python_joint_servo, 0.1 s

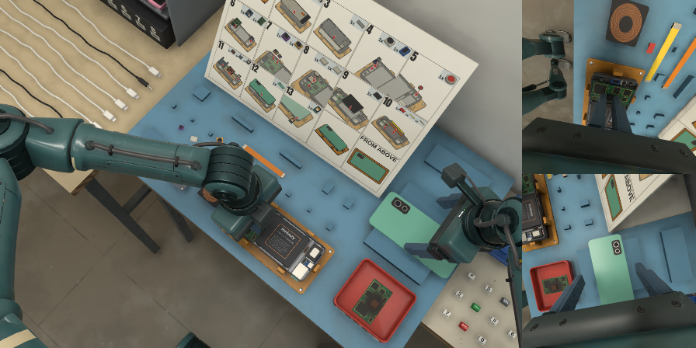R joints 74 17 -75 57 -92 78 -54, 592 -58 75, 1 34 -94, 100 0 1, 90. L joints 69 52 -85 111 77 -72 148, 424 170 40, 6 -21 -98, 100 -1 7, 11. Torso joints 377. Base. Camera 260 39 861, 27 21 -94, 63 -78 1
right.servo_j([1.299, 0.291, -1.311, 0.990, -1.610, 1.358, -0.935])
right.gripper.move(0.090)
left.servo_j([1.202, 0.905, -1.476, 1.942, 1.340, -1.259, 2.585])
left.gripper.move(0.011)
torso.move(0.377)
base.move(0.000, 0.000, 0.000)

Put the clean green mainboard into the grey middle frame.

left.servo_j([1.188, 0.908, -1.459, 1.889, 1.428, -1.245, 2.515])
left.gripper.move(0.008)
